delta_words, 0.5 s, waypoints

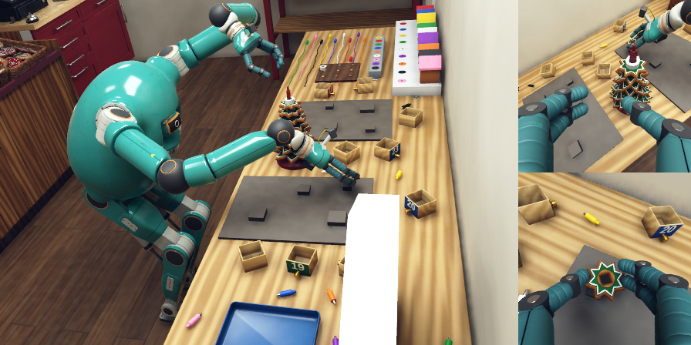R 138 803 1135, 73 68 3, 19 -16 -97, 35, tips 0 -27 146, 12 24 147, -12 27 147. L -43 598 1450, 61 64 -47, -73 22 -65, 40, tips 0 29 146, 12 -28 147, -12 -28 147. Base. Camera 866, -8 56 83, 99 14 0

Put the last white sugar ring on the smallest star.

R left 17 up 37 away 24 ccw 9 close 18t500507498i500496498m500491498 L right 14 down 14 away 40 ccw 7 close 1t500500500i500500500m500499500 B500500500
